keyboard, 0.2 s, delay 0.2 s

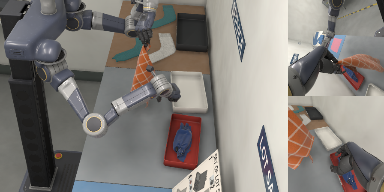R 136 1152 1408, -24 91 33, 81 0 59, 24, tips 15 20 124, 15 74 126, 6 44 74, -10 40 66, -21 39 60. L 48 946 1532, 28 95 -17, 58 -3 81, 0, tips 13 -38 125, 17 -50 125, 6 -45 62, -10 -43 56, -22 -42 51. Base. Camera 2175, 2 63 78, 100 -4 0

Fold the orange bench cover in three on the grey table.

-
